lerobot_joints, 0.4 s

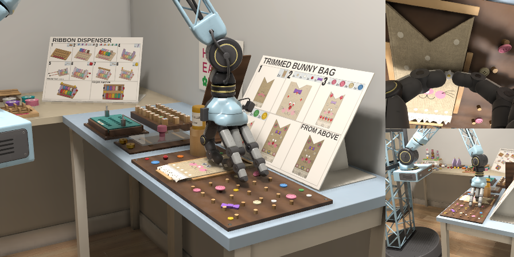R joints -3 40 -23 112 26 32 60, 646 -156 18, 0 -1 -100, -12 -99 1, 8, tips 0 -18 158, 30 120 162, 0 14 160, -30 116 164. Torso joints 476. Base. Camera -202 -1001 426, 64 72 -26, 75 -66 0
{"j1.pos": -3.3, "j2.pos": 40.2, "j3.pos": -22.6, "j4.pos": 112.4, "j5.pos": 26.3, "j6.pos": 32.5, "j7.pos": 60.0, "grip.pos": 5, "thumb_x.pos": 0.0, "thumb_y.pos": -17.7, "thumb_z.pos": 158.0, "index_x.pos": 30.3, "index_y.pos": 119.6, "index_z.pos": 161.6, "middle_x.pos": 0.0, "middle_y.pos": 13.7, "middle_z.pos": 159.8, "ring_x.pos": -30.3, "ring_y.pos": 115.9, "ring_z.pos": 164.4, "t1.pos": 475.8, "forward.pos": 0.0, "left.pos": 0.0, "turn_left.pos": 0.0}

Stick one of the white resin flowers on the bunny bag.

{"j1.pos": -3.1, "j2.pos": 40.6, "j3.pos": -22.3, "j4.pos": 112.5, "j5.pos": 26.6, "j6.pos": 31.9, "j7.pos": 59.8, "grip.pos": 3, "thumb_x.pos": 0.0, "thumb_y.pos": -16.5, "thumb_z.pos": 157.5, "index_x.pos": 30.3, "index_y.pos": 119.6, "index_z.pos": 161.7, "middle_x.pos": 0.0, "middle_y.pos": 11.8, "middle_z.pos": 158.9, "ring_x.pos": -30.3, "ring_y.pos": 116.4, "ring_z.pos": 163.8, "t1.pos": 475.8, "forward.pos": -0.2, "left.pos": 0.0, "turn_left.pos": 0.0}
